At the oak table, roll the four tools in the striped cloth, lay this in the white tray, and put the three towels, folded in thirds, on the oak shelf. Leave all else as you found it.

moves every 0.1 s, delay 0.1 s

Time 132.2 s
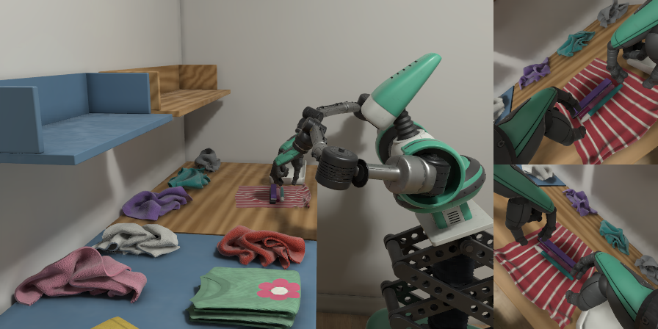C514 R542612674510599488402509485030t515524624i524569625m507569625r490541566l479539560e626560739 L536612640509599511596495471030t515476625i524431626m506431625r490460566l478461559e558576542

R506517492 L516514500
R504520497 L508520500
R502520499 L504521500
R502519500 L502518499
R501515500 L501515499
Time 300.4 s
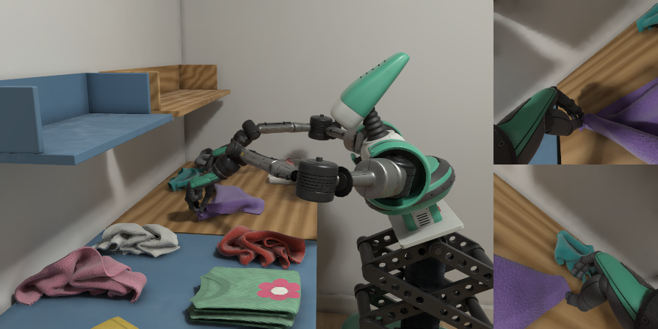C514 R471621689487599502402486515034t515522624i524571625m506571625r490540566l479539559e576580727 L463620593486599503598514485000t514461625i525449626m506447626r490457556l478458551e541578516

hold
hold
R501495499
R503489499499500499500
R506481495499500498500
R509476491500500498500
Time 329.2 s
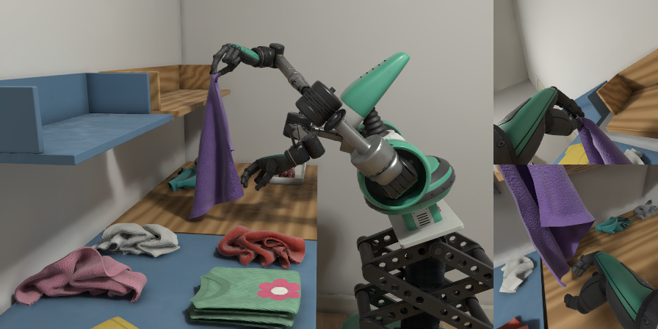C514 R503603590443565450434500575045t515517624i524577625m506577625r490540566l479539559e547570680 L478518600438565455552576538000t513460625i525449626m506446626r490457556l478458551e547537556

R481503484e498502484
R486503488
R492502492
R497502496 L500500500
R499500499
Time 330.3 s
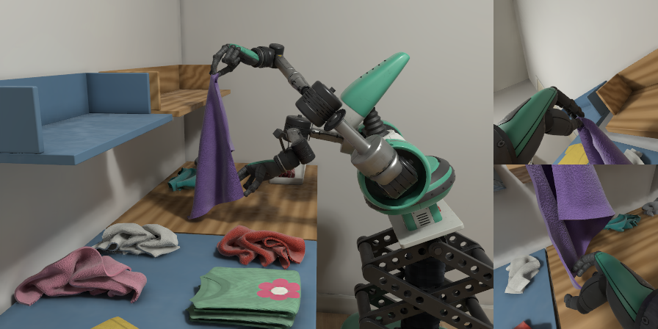C514 R495605583443565449434500575045t515517624i524577625m506577625r490540566l479539559e546572672 L478518600438565455552576538000t513460625i525449626m506446626r490457556l478458551e547537556

hold
hold
hold
hold
hold
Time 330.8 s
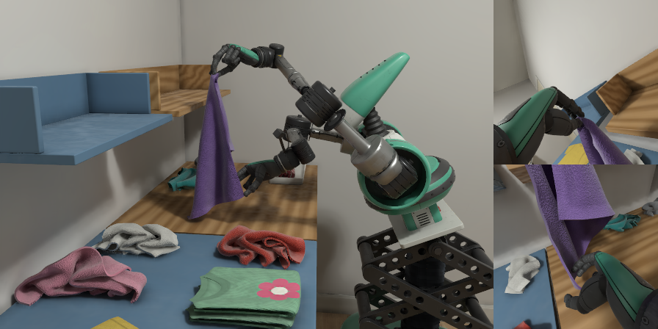C514 R495605583443565449434500575045t515517624i524577625m506577625r490540566l479539559e546572672 L478518600438565455552576538000t513460625i525449626m506446626r490457556l478458551e547537556

Rt500502500i500499500m500498500
Rt500505500i500495500m500495500
Rm500495500
Rt500504500i500496500m500495500
Rt500503500i500496500m500495500
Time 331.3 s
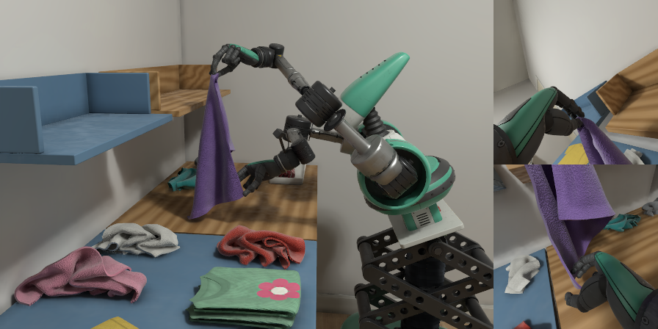C514 R495605583443565449434500575038t515521624i524573625m506573625r490540566l479539559e546572672 L478518600438565455552576538000t513460625i525449626m506446626r490457556l478458551e547537556

Rt500503500i500496500m500495500
Rt500503500i500496500m500495500
Rt499503500i500496500m500495500
Rt499503500i500496500m500495500
Rt500504500i500496500m500495500
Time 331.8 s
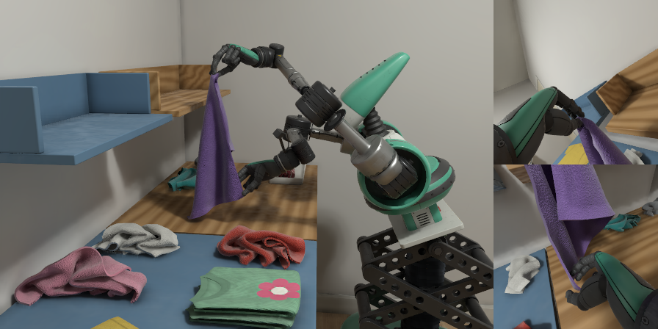C514 R495605583443565449434500575026t515525624i524567625m506565625r490540566l479539559e546572672 L478518600438565455552576538000t513460625i525449626m506446626r490457556l478458551e547537556

Rt500504500i500496500m500495500
Rt500504500i500496500m500495500
Rt500504500i500496500m500494500
Rt500504500i499495500m500494500
Rt500504500i499495500m500494500
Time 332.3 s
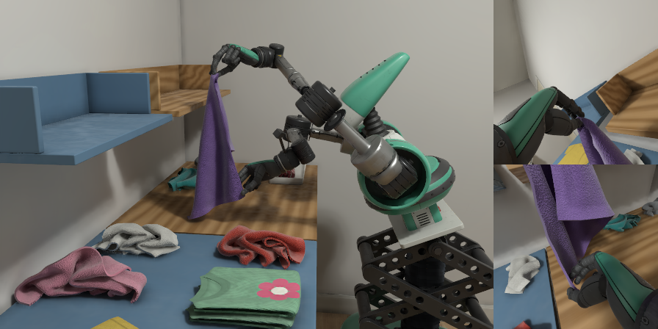C514 R495605583443565449434500575013t515531624i524561625m506556626r490540566l479539559e546572672 L478518600438565455552576538000t513460625i525449626m506446626r490457556l478458551e547537556

Rt500504500i500495500m500494499
Rt500504500i500495500m500494499
Rt500504500i500495500m500495500
Rt500505500i500495500
Rt500507499i500494499
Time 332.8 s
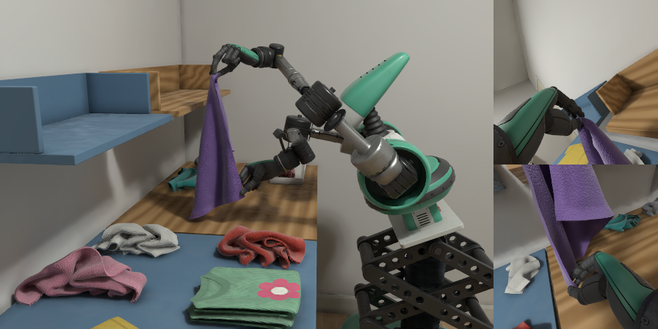C514 R495605583443565449434500575003t515534625i524554626m507550626r490540566l479539559e546572672 L478518600438565455552576538000t513460625i525449626m506446626r490457556l478458551e547537556

Rt500504500i500494499
Rt501514496i498494498m499492496r500500499
Rt503527489i496489495m498486492r500500497l500500498
Rt505539481i494483492m497480488l501500497
Rt505539480m497480487r500500497
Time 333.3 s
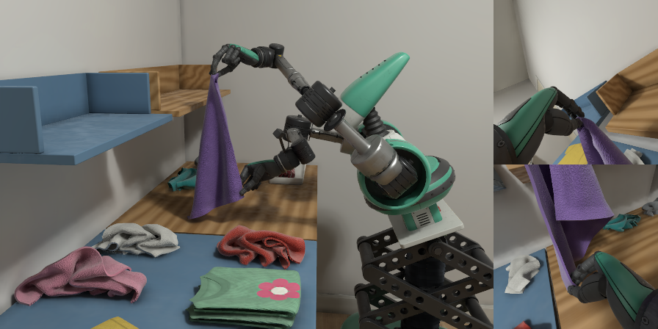C514 R495605583443565449434500575000t515536625i524550625m506550627r490540564l478539558e546572672 L478518600438565455552576538000t513460625i525449626m506446626r490457556l478458551e547537556

Rt505537481i495483492r500500497l501501498
Rr500500497l500500498
Rr500500497l500500498
Rr500500497l500500498
Rl500501498
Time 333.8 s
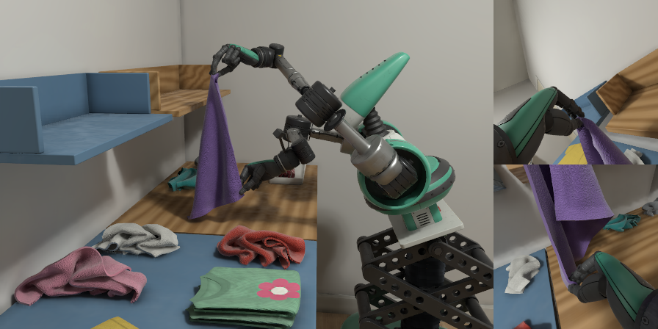C514 R495605583443565449434500575000t516538624i523550626m506549626r490540559l479540554e546572672 L478518600438565455552576538000t513460625i525449626m506446626r490457556l478458551e547537556

Rr500501498l500501498
Rr500501498l500501498
hold
R502499503r499501499l500501499 L500500499
R504498508 L500500498
R507496517501500499500r499501499 L499502495
R511495525502499499500r500502499e504496524 L499503493
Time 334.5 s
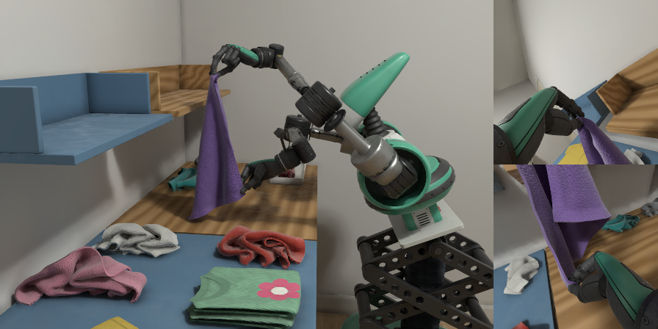C514 R496604586443565449434500575000t516538624i523550626m506549626r490542557l478542551e546572674 L478518599438565455552576538000t513460625i525449626m506446626r490457556l478458551e547537556

R514493531502499498500e507493531 L498504491
R515493534502499498500e509494534 L498505490
R515492535502498498500e511496534 L498505489
R516493534502498497500e513496535 L498507490
R516490534503498497500 L498508490
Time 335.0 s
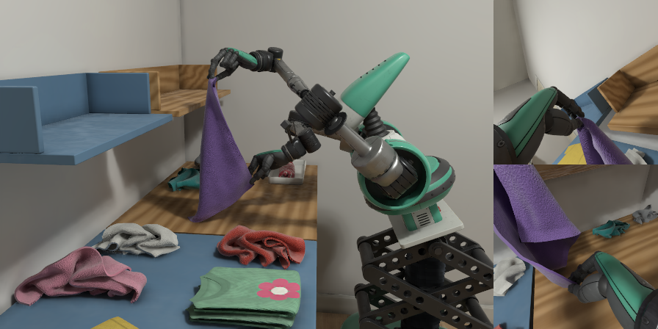C514 R503601603446568450432500573000t516538624i523550626m506549626r490543556l478542551e550570690 L476521594438564455552576538000t513460625i525449626m506446626r490457556l478458551e546538550

R516488533504498496500 L498510489
R516487533505497495500 L498514488500500499500
R516486532505497495500e520494529 L498516487501500498500
R516485532505497495500e522493528 L498517488
R516484531505496495500e523495526 L498517489501500499500
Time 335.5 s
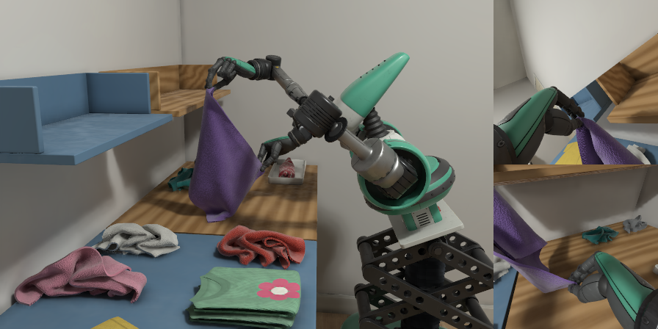C514 R512595620454575453428500570000t516538624i523550626m506549626r490543556l478542551e559568707 L475528588439566455553575539000t513460625i525449626m506446626r490457556l478458551e545542543

R516482530506496495500e523495524 L498518489501499499500
R515479528507496494500e521493520 L499520490501499498500
R513474524508496493500e518490513 L499524493501500498500
R512471521508496493500e515488508 L499527494
R511469519509496493500 L499529495501500499500
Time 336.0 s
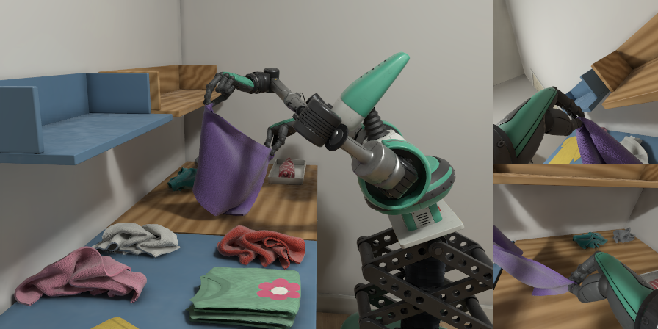C514 R520584635466585460423500564000t516538624i523550626m506549626r490543556l478542551e570564719 L474539584441568456555574540000t513460625i525449626m506446626r490457556l478458551e544546537

R511468519509496493500 L500529496501500498500e497510491
R511467519509496493500t504535482e515480502 L500529496501500498500e498509492
R511468519509496493500e516478501 L500528496e498510492
R510470517509496493500e511483499 L500527496501499499500e497511493
R508473515508496494500 L500524496501499498500e497510494
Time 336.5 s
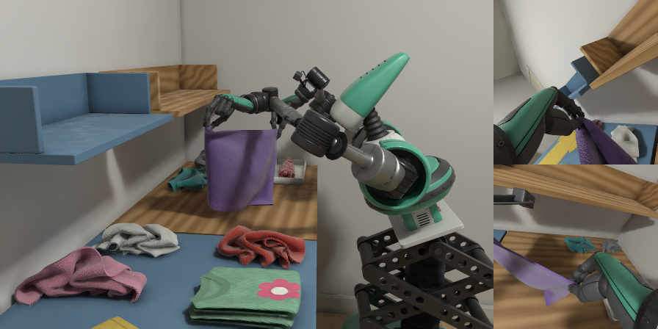C514 R526569645478593471419499559000t516539624i523550626m506549626r490543556l478542551e578556721 L474553582442569457556572540000t513460625i525449626m506446626r490457556l478458551e542552532

R506482511506497496500i495482491 L499517497e498507496
R505489508504499497500 L499509497501500499500e500504495
L499504497
R502498503
R501500502500500500500
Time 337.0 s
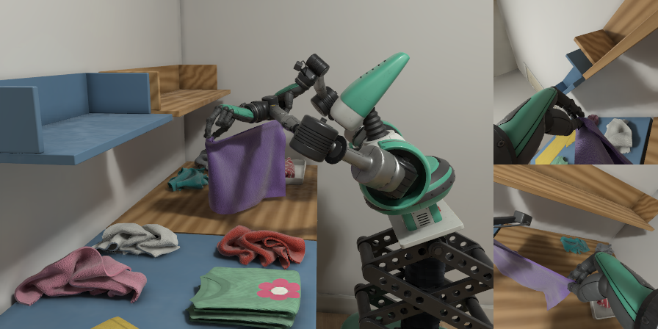C514 R528561650486597479417500555000t518540624i526552626m506547625r490543556l478542551e579552719 L474561581443571459558570542000t513460625i525449626m506447626r490457556l478458551e541555530

hold
hold
hold
hold
hold
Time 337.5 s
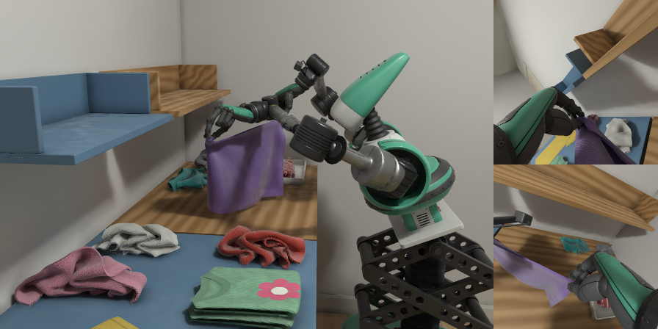C514 R528561650486597479417500555000t518540624i526552626m506547625r490543556l478542551e579552719 L474561581443571459558570542000t513460625i525449626m506447626r490457556l478458551e541555530

hold
hold
hold
hold
hold
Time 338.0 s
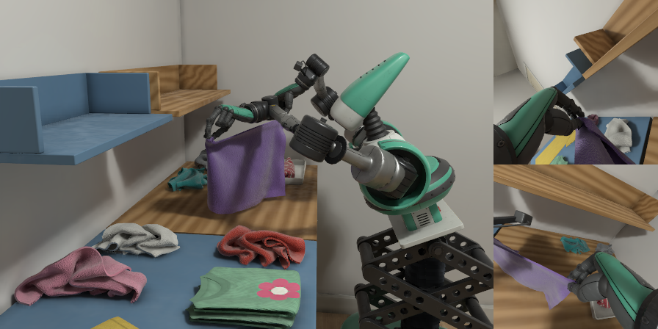C514 R528561650486597479417500555000t518540624i526552626m506547625r490543556l478542551e579552719 L474561581444571459558570542000t513460625i525449626m506447626r490457556l478458551e541555530

hold
hold
hold
hold
hold
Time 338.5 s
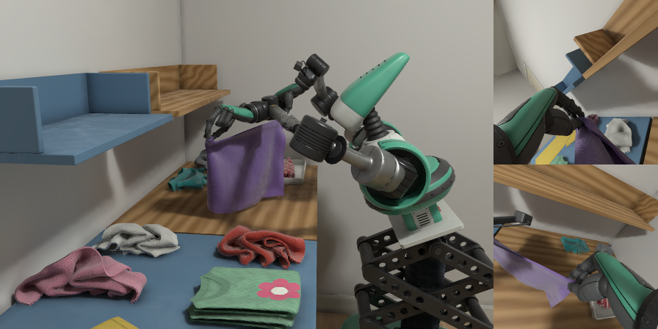C514 R528561650486597479417500555000t518540624i526552626m506547625r490543556l478542551e579552719 L474561581444571459558570542000t513460625i525449626m506447626r490457556l478458551e541555530

hold
hold
hold
hold
hold
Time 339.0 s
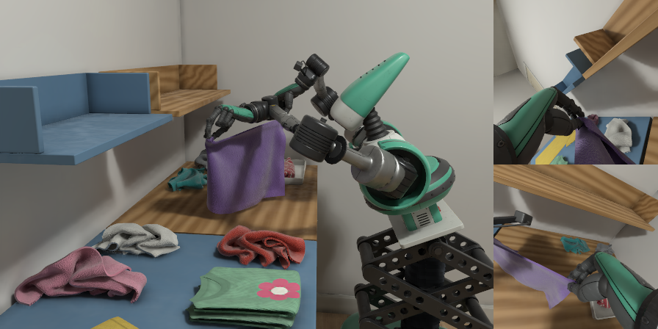C514 R528561650486597479417500555000t518540624i526552626m506547625r490543556l478542551e579552719 L474561581444571459558570542000t513460625i525449626m506447626r490457556l478458551e541555530

hold
hold
hold
hold
hold
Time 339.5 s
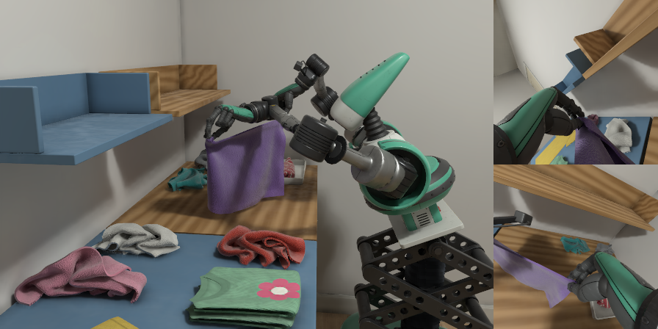C514 R528561650486597479417500555000t518540624i526552626m506547625r490543556l478542551e579552719 L474561581444571459558570542000t513460625i525449626m506447626r490457556l478458551e541555530

hold
hold
hold
hold
R500503503 L497502498
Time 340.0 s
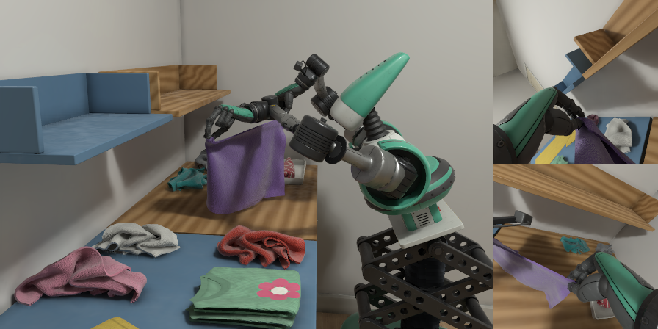C514 R528561650486597479417500555000t518540624i526552626m506547625r490543556l478542551e579552719 L474561581444571459558570542000t513460625i525449626m506447626r490457556l478458551e541555530

R499507504 L496507499500502500500
R496515506501501500500 L494515503500504500500
R493522508 L492521506500506500500
R489526511502501499500 L489525509500507500500
R487527513 L486526512500507499500e495510501
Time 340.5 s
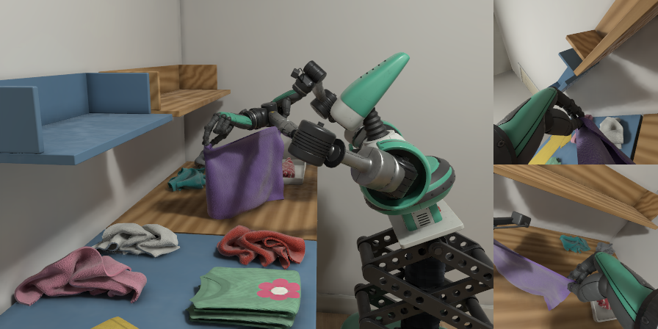C514 R526568652486597480417500556000t518540624i526552626m506547625r490543556l478542551e579555721 L472568584441572463561569539000t513460625i525449626m506447626r490457556l478458551e540558530

R485528515502501498500 L484526513500506499500e495508503
R484528516502502499500 L482525513500506500500
R483527516503502499500 L482524513500506500500
R483527516503502499500 L481524513500506499500
R483527516502502498500 L481524513501506499500
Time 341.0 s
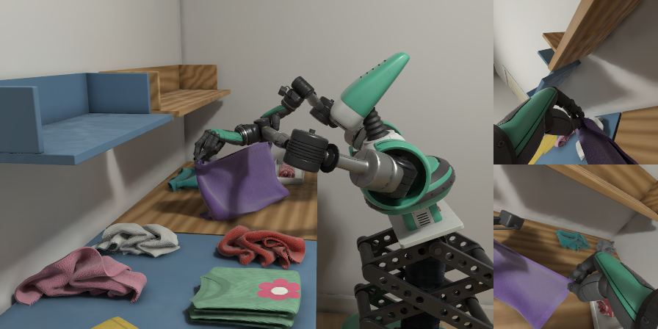C514 R518582659489598484418500557000t518540624i526552626m506547625r490543556l478542551e579562725 L464582592439573470566568532000t513460625i525448626m506447626r490457556l478458551e536563532

R483527516502502499500e502509504 L481524513501506500500
R483527516502502499500 L482523513500506500500e495510506
R483527516503502499500 L482522513500506500500e495509508
R482526517503502499500 L481520513500506500500e495508509
R481525517502502499500 L480520513500506500500e495509509
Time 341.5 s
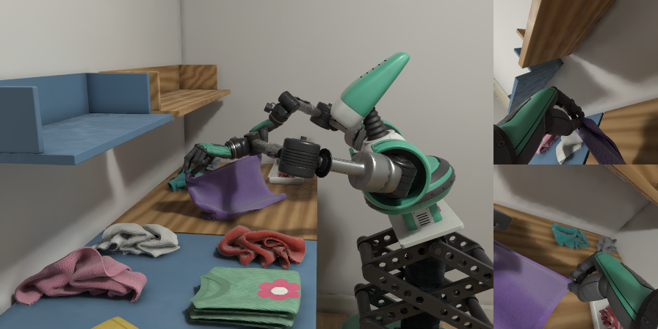C514 R509596667492599489419500559000t518540624i526551626m506547625r490543556l478542551e580567727 L455594600438575477570567526000t513460625i525448626m506447626r490457556l478458551e533569537

R480524518502502498500 L480517514500506500500e495508511
R480522518503502498500 L480515514500506500500
R480522518503502498500 L480514514500506500500
R479523518503502499500 L480516514500505500500
R479524518503502499500 L480515514500505500500
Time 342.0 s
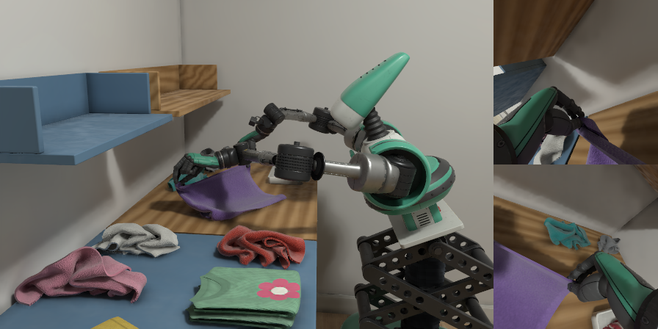C514 R499606675495600493421501561000t518540624i526551626m506547625r490543556l478542551e577572727 L446602608437576483573565519000t514460625i525448626m506447626r490457556l478458551e530573543

R479523518503502499500 L480515514500506500500
R480523519503502498500 L480514514500506500500
R480522518502502498500 L480515513500505500500e497507516
R481521517502502499500 L481513513500505500500
R483520516503502499500 L483512511500505500500
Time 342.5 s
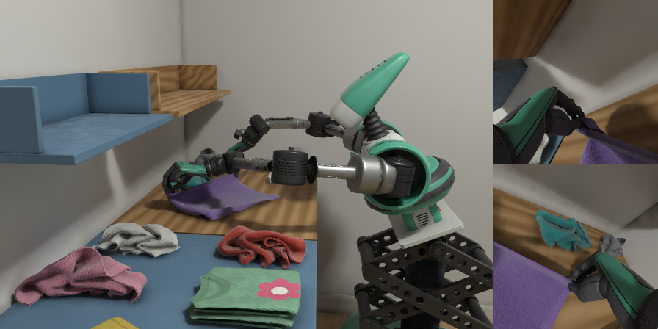C514 R488618684499600497423501564000t518540624i526551626m506547625r490543556l478542551e574576725 L437611617437577490576564513000t514460625i525448626m506447626r490457556l478458551e528578551

R488515512 L488508507
R493509507 L492504504499502501500
R497505504
hold
L498498498500500500500
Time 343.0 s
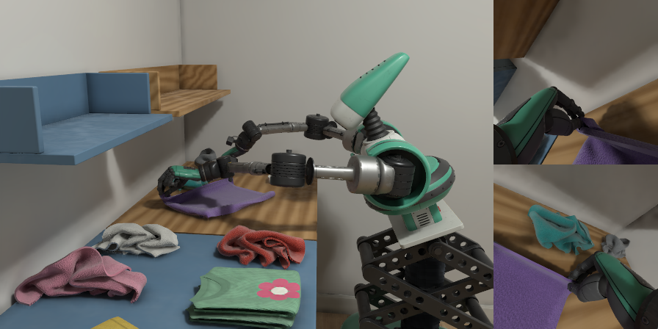C514 R482624689500600500424500565000t518540624i526551626m506547625r490543556l478542551e571578724 L432615621436577493576564509000t514460625i525448626m506447626r490457556l478458551e528581555

hold
hold
Rt502533483i493482492m498484490 L500500499500500501500
Rt500522489i495491495m499493494r500499502l500499501 L501502500t504475488i496510495m499509493r500501502l500500501
Rt498499498i500510501m500511499r500499504l500499502 L500503500t502500497i499491500m500492498r500502505l500501503
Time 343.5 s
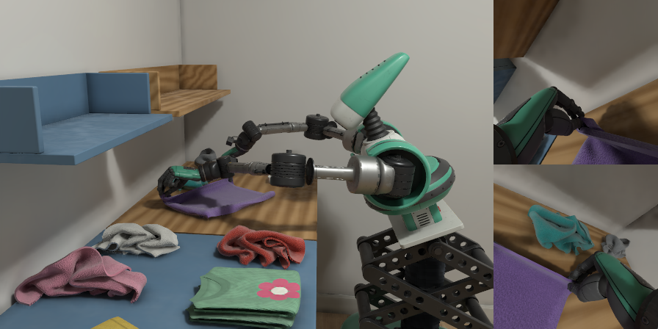C514 R482624690500600500424500565000t518540624i525552626m506547625r490543556l478542551e571578724 L432616621436577493576564509000t514460625i525448626m506447626r490457556l478458551e528581555

Rt498483500i500518499m501520500r500496507l501498507 L499503500t501518499i501481499m500481499r500504507l501503506
Rt496479501i500521500m501525501r500498507 L499501499t501523500i500481500m500480500r500502507l501502506
Rt497480502i499513499m501519501r500499505 Lt500523501i499483499
Rt499492500i499505499m500508500r500501503l500499502 Lt500509500i499493499m500495500r500499503l500500503
Rt500499500i500499499m500501500r500500502l500500501 Lt500501500i499499499r500500502
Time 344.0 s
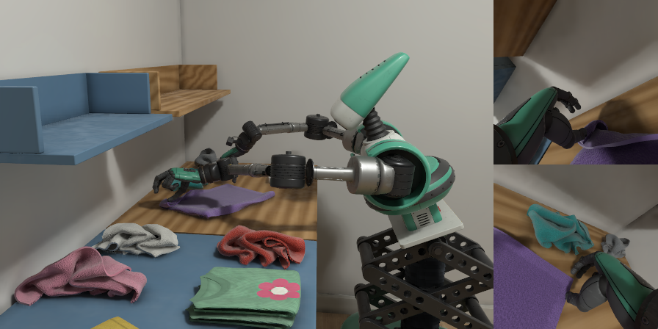C514 R482624690500600500424500565038t515520625i524573626m507574625r490540565l479540558e571579724 L431617621436577493576564509042t515482624i524425625m507425625r490460565l479461558e528582555

Ri500499500m500498500l500500501 Li500501500
hold
hold
hold
hold
L501499500
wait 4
R500495500e500495499 L502495500500501499500
R500489500500498500500 L504490500500502498500
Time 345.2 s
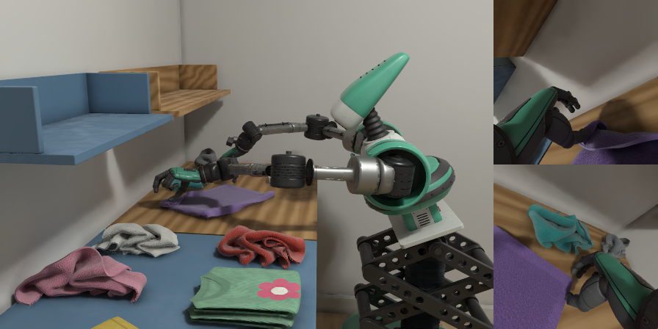C514 R482624690500600500424500565036t515521624i524572625m506572625r490540566l478539559e571579724 L432617621436577493576564509041t515481624i524425625m507425625r490460566l479461560e528582555

R500479500500494500500 L508482499500503496500
R500475500500491500500 L513478499500504494500
R499478501500487500500 L520479500500505493500e504482482
R500485502500484500500 L526484502500505492500
R501492503500482500500 L529490503500505492500
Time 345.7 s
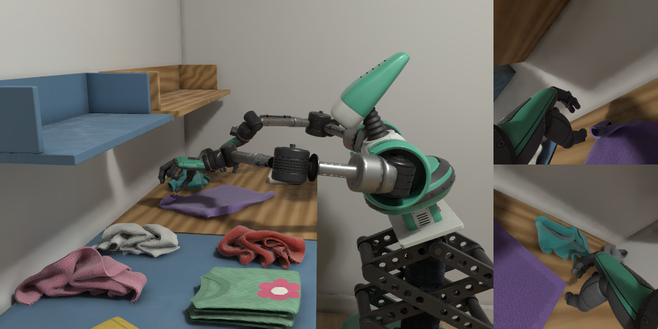C514 R482615690500600500416500555036t515521624i524572625m506572625r490540566l478539559e573575725 L437609621442581497581558504041t515481624i524425625m507425625r490460566l479461560e529576550

R501494502500481500500e513500509 L530491504500505492500
R502496502500480500500e512500508 L531493503500505492500
R502496502500480500500e512502508 L531493503500505492500
R502496502500481500500e511502507 L531493503500505493500
R501496502499481500500 L531493503499505492500
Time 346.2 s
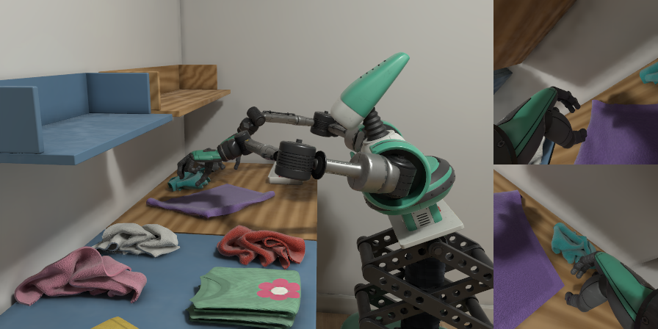C514 R483612691500600501402500520036t515521624i524572625m507572625r490540566l478539559e579576729 L455604623455589502589545495041t515481624i524425625m507425625r490460566l479461560e531571541

R501495502499480501500 L531493503499505492500
R501497503500480501500 L532493504500505492500e505491491
R502497503500480500500 L533495504500505493500
R502498502500480500500 L534496506499505493500
R501499501500481500500 L535500509499505493500
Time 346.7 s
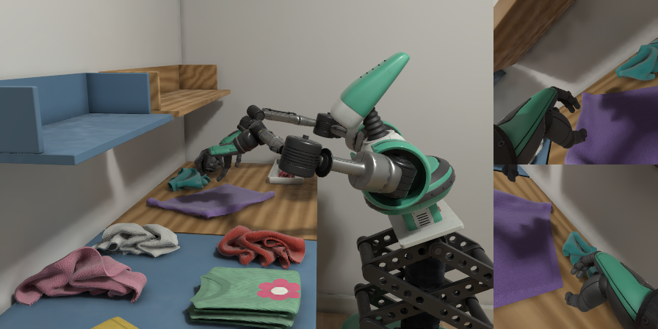C514 R483610692500600500401500487036t515521624i524572625m507572625r490540566l478539559e583578731 L471602625466594504593535487041t515481624i524425625m507425625r490460566l479461560e534567536

R501501501500481500500 L537502512499505493500
R501501501499480500500 L538504514498505493500e500495504
R502501501499480501500 L539505515498506493500e500493507
R502501501500480501500 L539505515498506494500
R502501500500480500500 L540505514498506494500
